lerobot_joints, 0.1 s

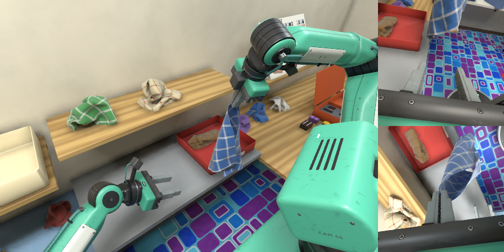R joints 150 37 -96 111 -58 98 2, 415 -138 1284, 40 -5 -92, -87 31 -39, 2. L joints 67 60 -57 128 122 -51 -35, 432 87 1050, -6 -90 -43, -100 6 1, 50. Torso joints 546. Base. Camera 65 281 1605, 64 -46 -61, -59 -81 -1
{"right_j1.pos": 150.0, "right_j2.pos": 37.3, "right_j3.pos": -95.8, "right_j4.pos": 111.5, "right_j5.pos": -58.0, "right_j6.pos": 97.8, "right_j7.pos": 2.2, "right_grip.pos": 2, "left_j1.pos": 67.2, "left_j2.pos": 59.6, "left_j3.pos": -57.0, "left_j4.pos": 128.4, "left_j5.pos": 122.3, "left_j6.pos": -50.7, "left_j7.pos": -35.1, "left_grip.pos": 45, "t1.pos": 545.7, "forward.pos": 0.0, "left.pos": 0.0, "turn_left.pos": 0.0}

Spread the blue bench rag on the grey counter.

{"right_j1.pos": 150.1, "right_j2.pos": 37.2, "right_j3.pos": -97.2, "right_j4.pos": 110.7, "right_j5.pos": -55.0, "right_j6.pos": 97.9, "right_j7.pos": 7.2, "right_grip.pos": 0, "left_j1.pos": 67.2, "left_j2.pos": 59.4, "left_j3.pos": -57.2, "left_j4.pos": 128.6, "left_j5.pos": 122.0, "left_j6.pos": -50.4, "left_j7.pos": -34.7, "left_grip.pos": 45, "t1.pos": 545.3, "forward.pos": -0.1, "left.pos": -0.1, "turn_left.pos": 0.0}
